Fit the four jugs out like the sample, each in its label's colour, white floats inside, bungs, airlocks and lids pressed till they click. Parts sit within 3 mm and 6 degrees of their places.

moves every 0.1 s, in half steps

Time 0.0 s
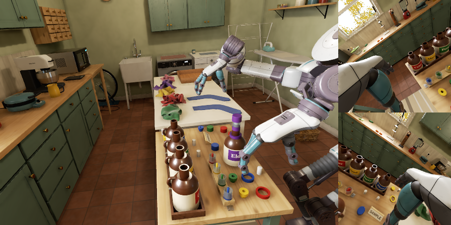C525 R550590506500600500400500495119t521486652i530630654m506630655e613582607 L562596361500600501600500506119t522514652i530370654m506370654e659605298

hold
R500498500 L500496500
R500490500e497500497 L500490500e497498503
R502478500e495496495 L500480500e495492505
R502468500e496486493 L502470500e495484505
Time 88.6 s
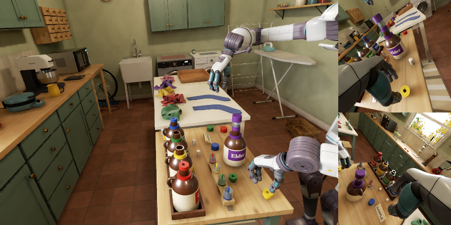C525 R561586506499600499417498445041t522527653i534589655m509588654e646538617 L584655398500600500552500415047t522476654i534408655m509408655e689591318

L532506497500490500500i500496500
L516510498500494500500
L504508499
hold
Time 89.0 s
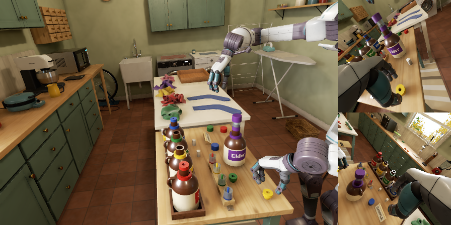C525 R560586506499600499416499445041t522527653i534589655m509588654e646538617 L587656397500600500556500417052t522478654i534406655m509405655e695590316

L500502500
hold
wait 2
L500520498t500494500i500504500m500504500
L501538498t500492500i500505500m500505500
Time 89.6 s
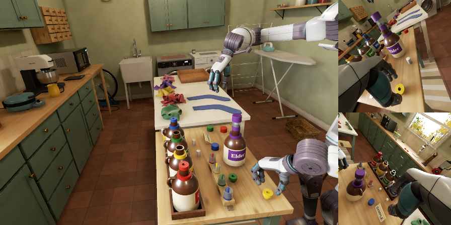C525 R560586506499600499416499445041t522527653i534589655m509588654e646538617 L587659397500600500556500417048t522476654i534408655m509407655e694591316

L503546497i500505500m500505500
L500538500t500494500i500506500m500505500
L500528500500500500500t500495500i500506500m500505500
R500500500 L500518502t500495500i500506500m500505500
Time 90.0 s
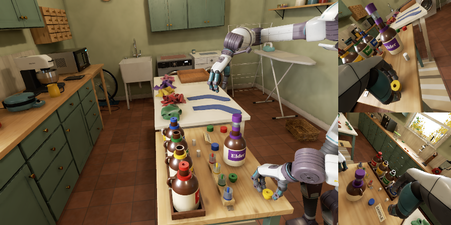C525 R560586506499600499416499445041t522527653i534589655m509588654e646538617 L587666397500600500556500417034t522468654i534415655m509413655e695594318

Lt500495500i500506500m500505500
Lt500500499i500501500m500505500
Lt500495498i500503499m499502499
L500502498t501485496i499506498m499505498
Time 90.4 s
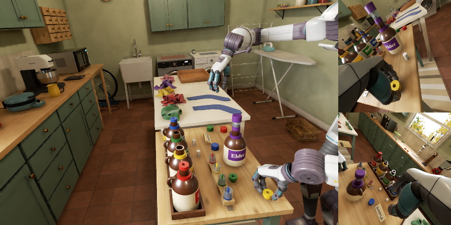C525 R560586506499600499416499445041t522527653i534589655m509588654e646538617 L587666397500600500556500417030t522468653i534417655m509416655e695594318

Lt502477494i499510497m499508496
Lt501483496i499507498m500506498
Li499508498m500507498
Lt502484496m500507498
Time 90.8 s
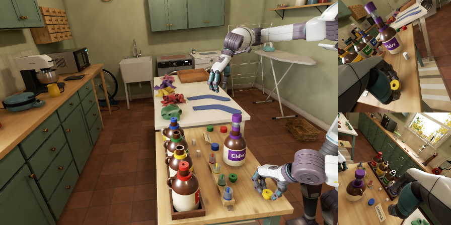C525 R560586506499600499416499445041t522527653i534589655m509588654e646538617 L587666397500600500556500417028t521466653i534418654m509416654e695594318

hold
hold
L496480501
L489458505
L465434510500500502500t502482495i498509497m500508497
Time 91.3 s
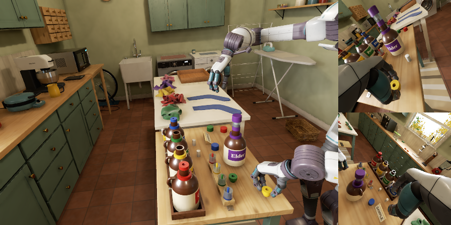C525 R560586506499600499416499445041t522527653i534589655m509588654e646538617 L584659398500600500556500417028t521465653i534418654m509416654e693592318

L447426518
L428422525500500502500
L420426527501500504500i499509498
L415430530
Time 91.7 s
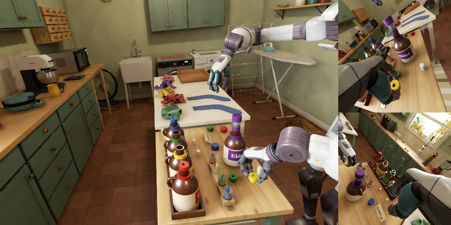C525 R560586506499600499416499445041t522527653i534589655m509588654e646538617 L571646402498600501555502417028t521465653i534418654m509416654e683593321

L414432528503500503500
L412432528503500505500
L412436528501500506500
L411438531501500506500
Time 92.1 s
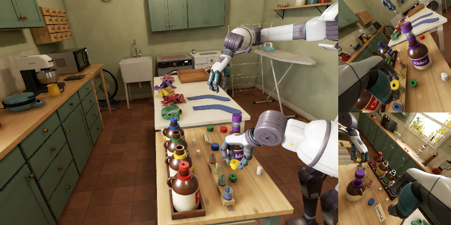C525 R560586506499600499416499445041t522527653i534589655m509588654e646538617 L553632408495600502555505417028t521465653i534418654m509416654e667593329

L409440531501500506500
L406442530501500506500t503480495i498511497m500509497
L406444530501500506500t503478494i498512497m500510497
L404446530501500506500
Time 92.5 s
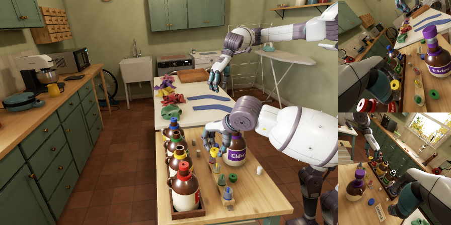C525 R560586506499600499416499445041t522527653i534589655m509588654e646538617 L534621415492600504555508417027t521465653i534418654m509416654e651591339

L405450532501500506500e420470553
L403454533
L401460533501498506500
L405474532
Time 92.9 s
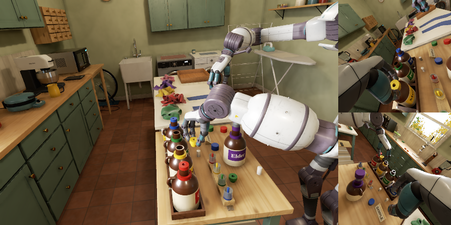C525 R560586506499600499416499445041t522527653i534589655m509588654e646538617 L512611422489599505555510417027t521465653i534418654m509416654e631583355

L414490528
L437506521499500504500
L460520511
L482524504
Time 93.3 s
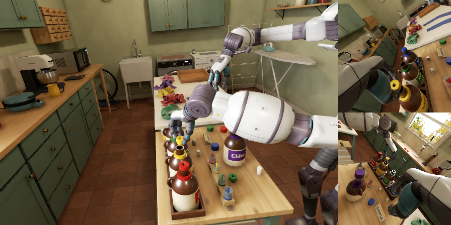C525 R560586506499600499416499445041t522527653i534589655m509588654e646538617 L502614426488599505555511417027t521465653i534418654m509416654e625580363

L494514499
L500506498
L502506500
hold
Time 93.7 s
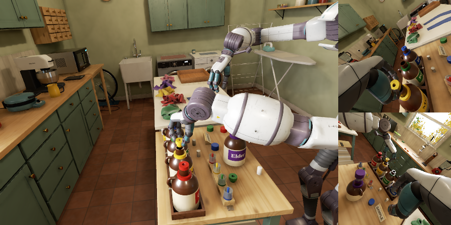C525 R560586506499600499416499445041t522527653i534589655m509588654e646538617 L502615425488599505555511417027t521465653i534418654m509416654e625581364

hold
hold
L500500500
hold
Lt504478494m499510496
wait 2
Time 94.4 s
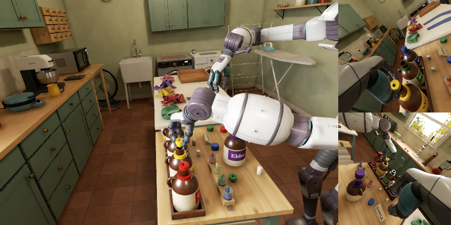C525 R560586506499600499416499445041t522527653i534589655m509588654e646538617 L502615426487599505555511417027t522465653i534418654m509417654e625581363

hold
hold
hold
L500508500502500500500
L498514500504500499500
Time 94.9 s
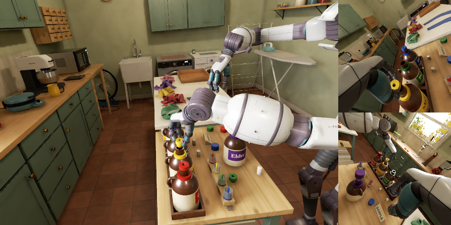C525 R560586506499600499416499445041t522527653i534589655m509588654e646538617 L502616426488599505555511417027t522465653i534418654m508417654e625581364

L498518500
L498512500
L500508500503500505500
L502506500505500511500
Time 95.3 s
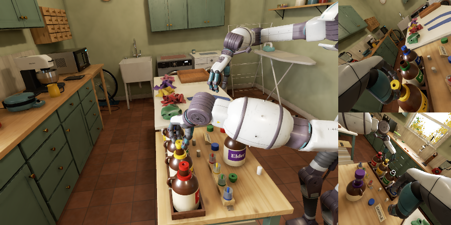C525 R560586506499600499416499445041t522527653i534589655m509588654e646538617 L502619426485598508554515417027t522465653i534418654m508417654e627584363

L503506497505500511500
L503502497502500510500
L505502497
L506504499500500500500
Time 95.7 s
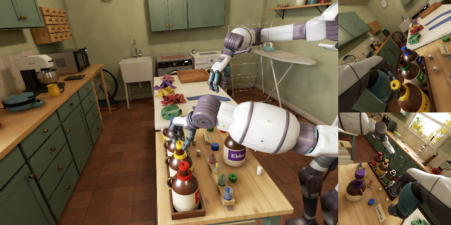C525 R560586506499600499416499445041t522527653i534589655m509588654e646538617 L502619425480598509554518418027t522465653i534418654m508417654e629586362

L502502500499500496500
L498504500498500490500
L492504502494500483500t502479494i497513496m501509497
L489504505491500478500
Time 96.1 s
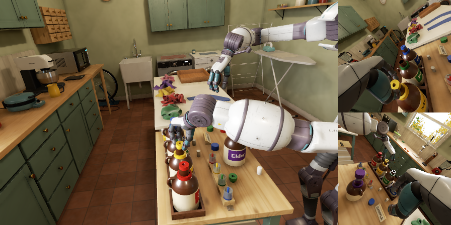C525 R560586506499600499416499445041t522527653i534589655m509588654e646538617 L502620426488599507555512417027t522465653i534417654m509417654e626584364

L493502504492500481500
hold
hold
hold
